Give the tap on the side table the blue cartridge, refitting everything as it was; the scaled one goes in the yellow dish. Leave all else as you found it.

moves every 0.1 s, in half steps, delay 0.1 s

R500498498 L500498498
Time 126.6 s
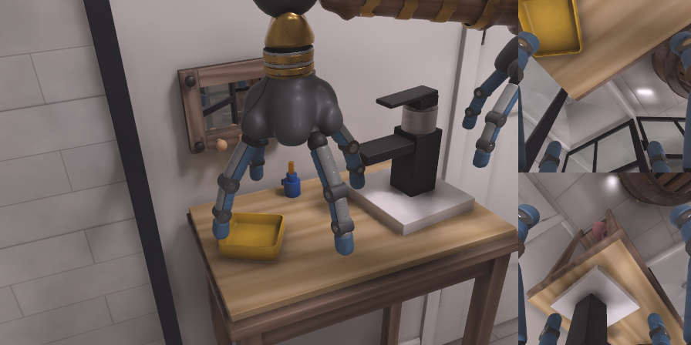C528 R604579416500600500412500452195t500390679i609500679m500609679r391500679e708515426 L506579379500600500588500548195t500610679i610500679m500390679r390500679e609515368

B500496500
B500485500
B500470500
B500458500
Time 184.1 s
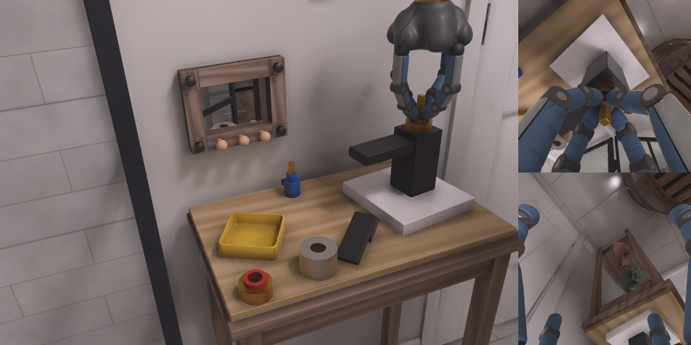C528 R652579442500600500412500452195t500390679i609500679m500609679r391500679e756513444 L566570436500600500586500551016t500518679i517500679m500483679r482500679e664470411

L500456498t500485492i478499487m500522487r520499488
L500438498t500484491i475499485m500525485r523499486
L489438492t500482489i473499482m500527483r525499484
L472458486t500484491i476500485m500524485r522500486e473478516
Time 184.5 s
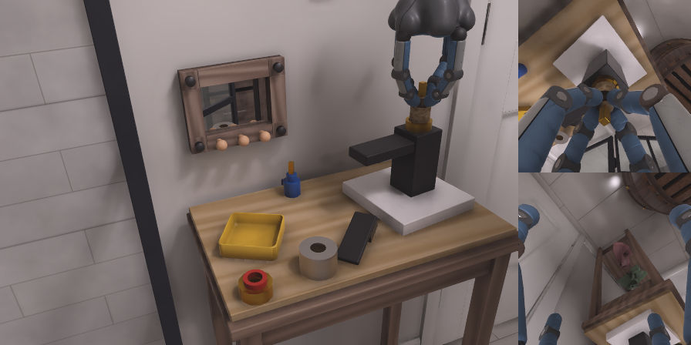C528 R652579442500600500412500452195t500390679i609500679m500609679r391500679e756513444 L566560437500600500586500550015t500518679i517500679m500483679r482500678e665465412

L443484476t500483490i474500484m500526484r524500485e445492520
L414508467t500482490i473499483m500527483r525500484
L399526459
L395534457
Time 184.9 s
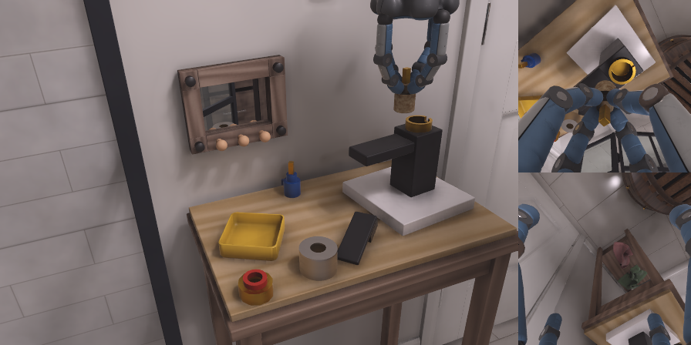C528 R652579442500600500412500452195t500390679i609500679m500609679r391500679e756513444 L552558431500600500586500551015t500517679i517500679m500483679r482500678e650467416

L397536457e396524505
L401538457
L401542457
L401546457
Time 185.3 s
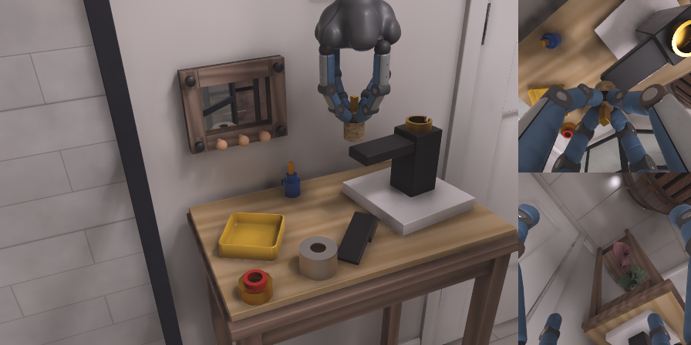C528 R652579442500600500412500452195t500390679i609500679m500609679r391500679e756513444 L529567423501600500586500550015t500517679i517500679m500483679r482500678e628473415

L401548459e394528479
L401550459e393524474
L402550462e392526466
L404554462e393528458
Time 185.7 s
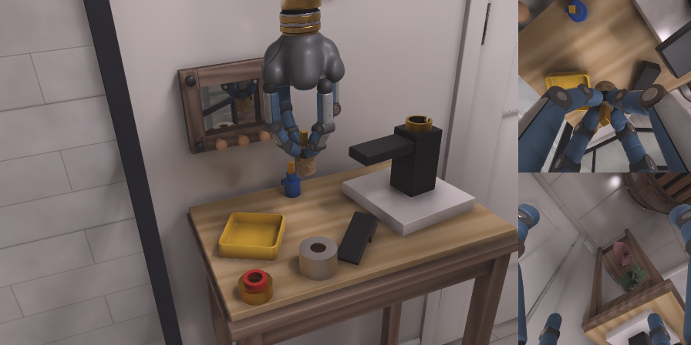C528 R652579442500600500412500452195t500390679i609500679m500609679r391500679e756513444 L507578414501600499586500551015t500517679i517500679m500483679r482500678e604479410

L412554465e400526453
L424552467502500502500e412524451
L447546478e433520458
L473536488
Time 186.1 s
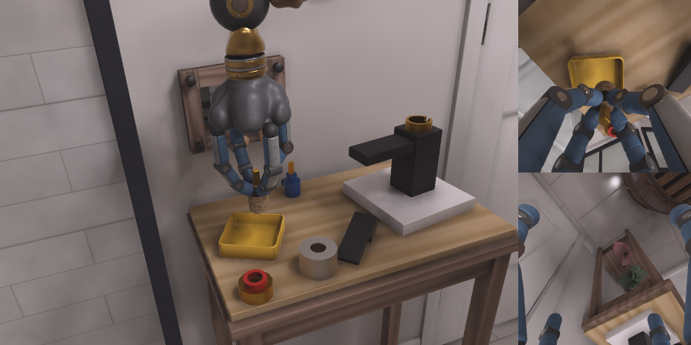C528 R651579442500600500412500452195t500390679i609500679m500609679r391500679e756513444 L489590407501600499586499551015t500517679i517500679m500483679r482500678e585484400

L492522497
hold
L504498501t500485491i476499486m501524486r522499487
Lt500488493i480499489m501519490r517499490
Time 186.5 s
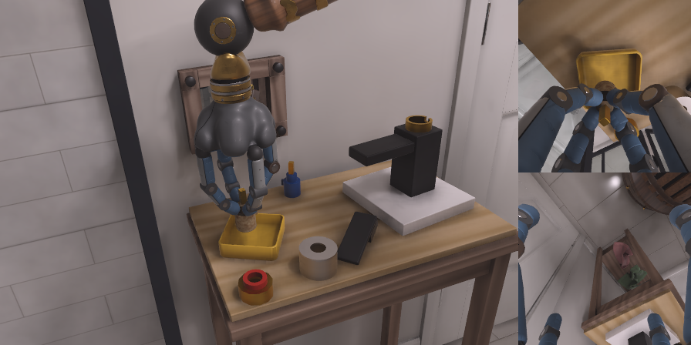C528 R652579442500600500412500452195t500390679i609500679m500609679r391500679e756513444 L486595406501600500586500550015t500517679i517500679m500483679r482500678e583486398

Lm500520489
Li480499488
hold
L504498501
hold
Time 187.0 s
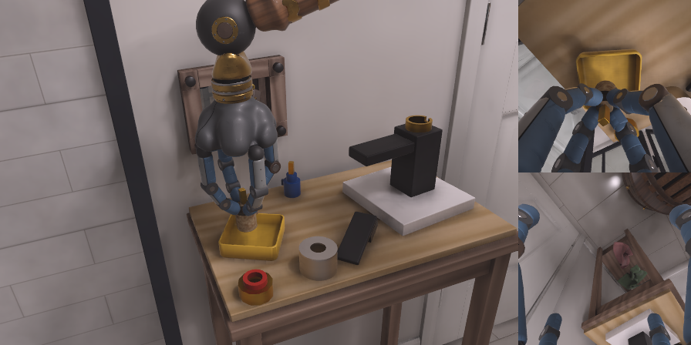C528 R652579442500600500412500452195t500390679i609500679m500609679r391500679e756513444 L486595406500600500586500551016t500517679i517500679m500482679r482499678e583486398

hold
L502496498
hold
L502498498
L504504499
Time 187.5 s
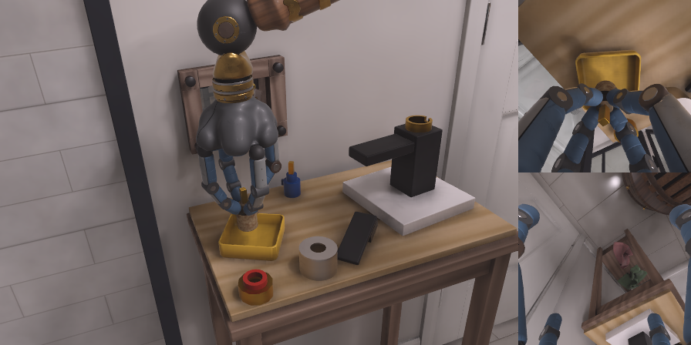C528 R652579442500600500412500452195t500390679i609500679m500609679r391500679e756513444 L487595406500600500586500550016t500517679i517500679m500482679r482499678e584486398

L508510497500498500500
L508516497
L507520497500498500500
L504520499
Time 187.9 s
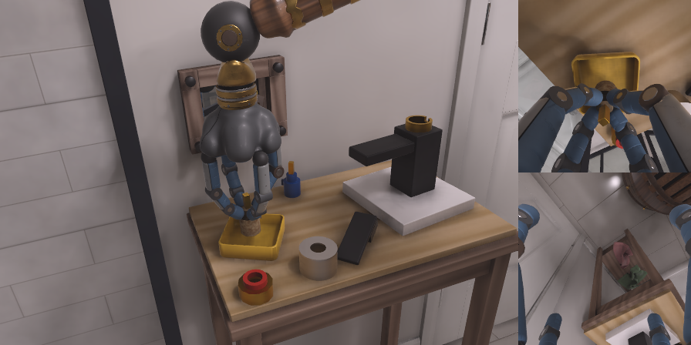C528 R652579442500600500412500452195t500390679i609500679m500609679r391500679e756513444 L488599406500600500586500552016t500517679i517500679m500482679r482499678e584488397

L504520499
L502516498
L502512498
L502506498
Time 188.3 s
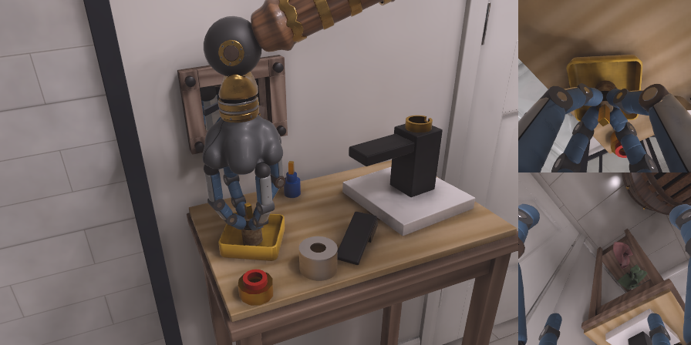C528 R652579442500600500412500452195t500390679i609500679m500609679r391500679e756513444 L488603406501600500586500552016t500517679i517500679m500482679r482499678e583490395

hold
Lt500486492i477498486m500523487r520500488
Lt501488493i480498488m500520489r518500490
Lt500491495i485498492m500515492r513500493
L500500498t500497499i495499498m500505498r505500498
Lt500501500i501500500m500499500r499500500
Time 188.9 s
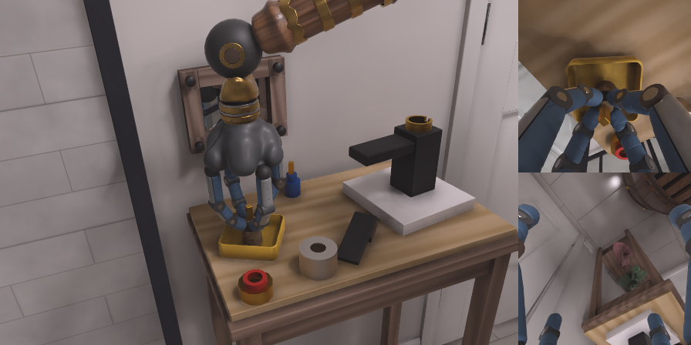C528 R652579442500600500412500452195t500390679i609500679m500609679r391500679e756513444 L488603406500600500586500552016t500518679i517500679m500482680r481500679e583490395

Li501500500m500499500
Lt500501499i502500499m500498499r499500499
Lt500502499i502500499m500498499r498500499
Lt500506500i507500500m500493500r494500500
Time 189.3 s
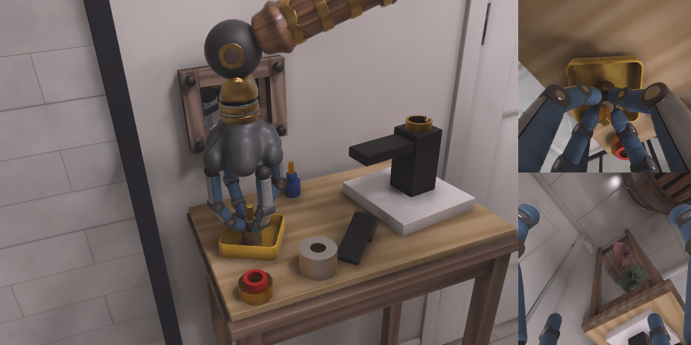C528 R652579442500600500412500452195t500390679i609500679m500609679r391500679e756513444 L488603406500600500586500552021t500520678i520500679m500480679r479500678e583490395

Lt500512500i512500500m500489500r488500500
L502498498t500515500i515500500m500485500r485500500
Li512500500
Lr494500501
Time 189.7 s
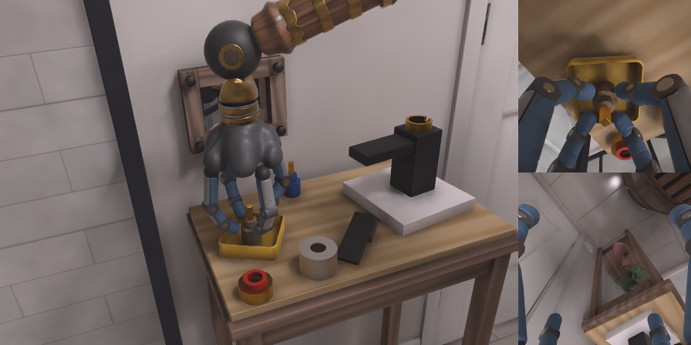C528 R652579442500600500412500452195t500390679i609500679m500609679r391500679e756513444 L488603406500600500586500552050t500535678i534500679m500466679r466500678e583490395

hold
Li501500500
hold
L502492498502500500500
L504470501506508501500e510484514
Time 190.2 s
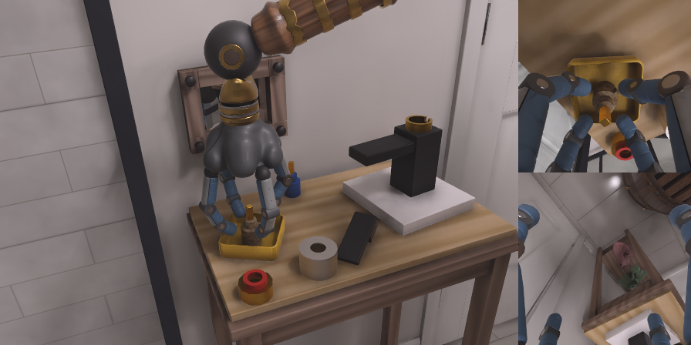C528 R652579442500600500412500452195t500390679i609500679m500609679r391500679e756513444 L488603406500600500586499552054t500537678i537500679m500463679r463500679e583490395

L509446505512520504500e525482526
L528436528521538507500e557502526
L549440556531556512500e575512525
L564460578536566519500
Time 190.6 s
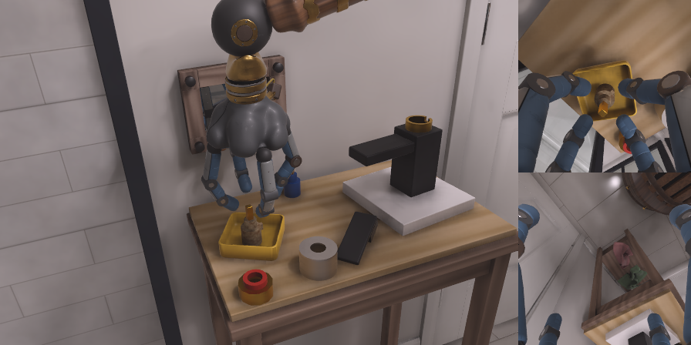C528 R652579442500600500412500452195t500390679i609500679m500609679r391500679e756513444 L493591413497599517597499526054t500537678i537500679m500463679r463500679e595489402

L570486589537568526500
L568510587532564527500
L558520577529554526500e559540486
L539526554523538520500e533532484
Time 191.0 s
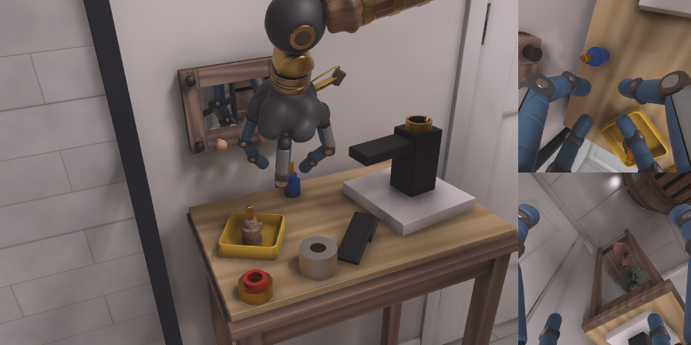C528 R652579442500600500412500452195t500390679i609500679m500609679r391500679e756513444 L507591433492590542597518481054t500537678i537500679m500463679r463500679e613496401

L521524533514522512500e510524485
L508514515507510505500
hold
hold
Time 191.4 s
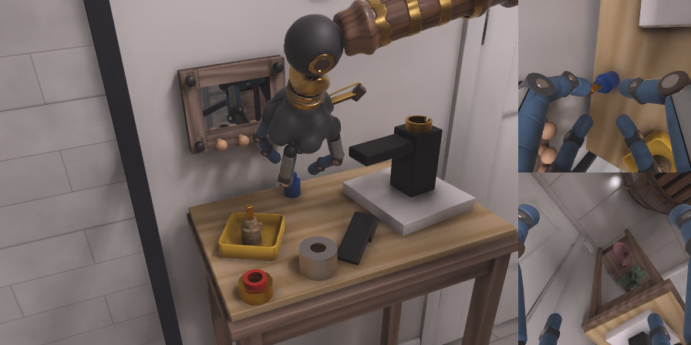C528 R652579442500600500412500452195t500390679i609500679m500609679r391500679e756513444 L510594438492587549593524473054t500537678i537500679m500463679r463500679e615499400

L502498498
L502500500t500498501i497500500m500503500r503500500
L501508504t500496501i495500500m500505500r505500500
L501516510502502502500t500495500i495500500m500505500r506500500
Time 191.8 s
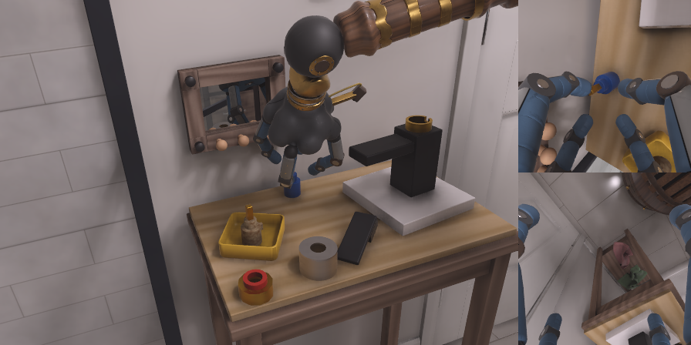C528 R652579442500600500412500452195t500390679i609500679m500609679r391500679e756513444 L510595438492587549593524473050t500535679i535500679m500466679r466500679e614500399

L502524514t500494500i495500500m500505500r506500500
L500530516t500494500i495500500m500505500r506500500
L499532518t500495500i495500500m500505500r506500500
L499530518t500494500i494500500m500506500r506500500
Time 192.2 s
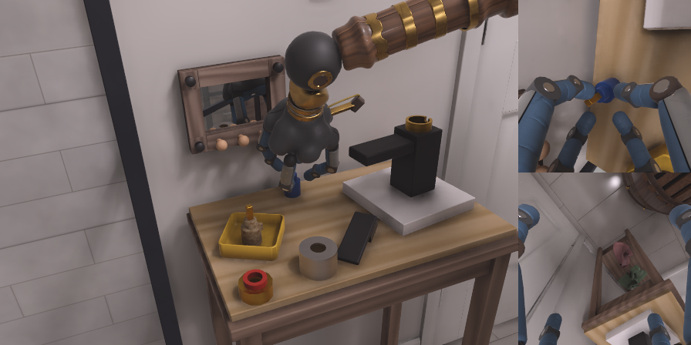C528 R652579442500600500412500452195t500390679i609500679m500609679r391500679e756513444 L510601442491586550593525472037t500528679i529500679m500472679r473500679e612502397

L498526514t500494500i494500500m500506500r506500500
L499520508t500494500i494500500m500506500r506500500
L501510504t500494500i494500500m500506500r506500500
Lt500499499i497500498m500502499r502500499e492494503
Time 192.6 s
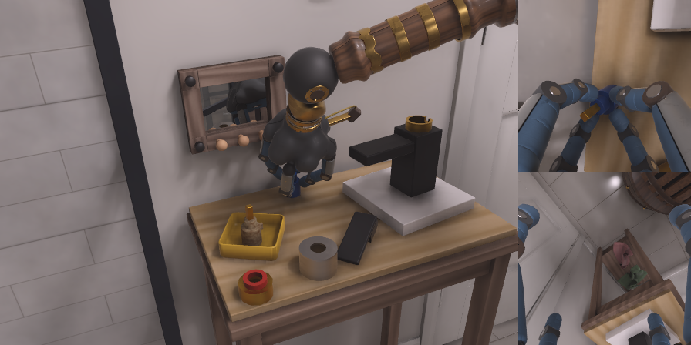C528 R652579442500600500412500452195t500390679i609500679m500609679r391500679e756513444 L509606445491586549593525472025t500521680i525500681m500477680r478500680e610503396

Lt500496497i491499495m500507496r507501496
Lt500493495i486499492m500512493r511501493
L500500500t500491496i484499492m500514493r514501493
Lt500492496
